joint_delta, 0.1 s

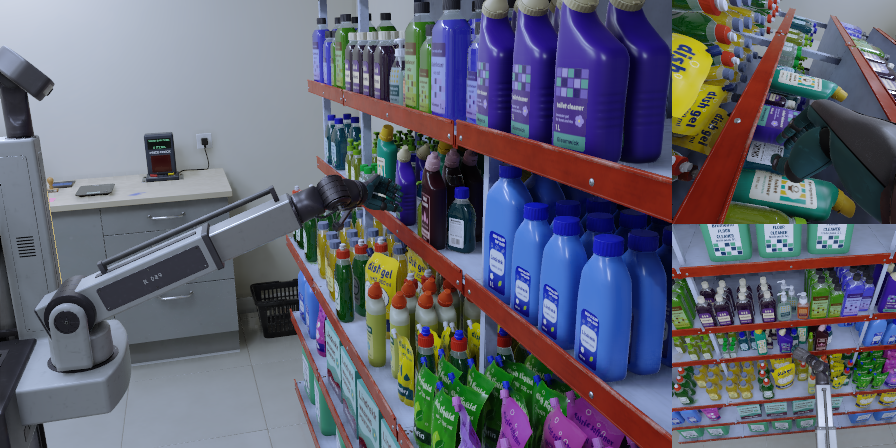R joints 5 110 184 54 -51 -115, 860 53 395, 91 -3 -42, 13 97 21, 16, tips 15 32 122, 21 63 123, 4 63 123, -12 64 119, -27 66 108. Torso joints 513. Base. Camera 328 -1575 832, 21 94 -27, 97 -23 -4

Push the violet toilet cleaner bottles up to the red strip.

R498502498496496493506t500496500i500504500m500504500r500504500l500504500 B500500500
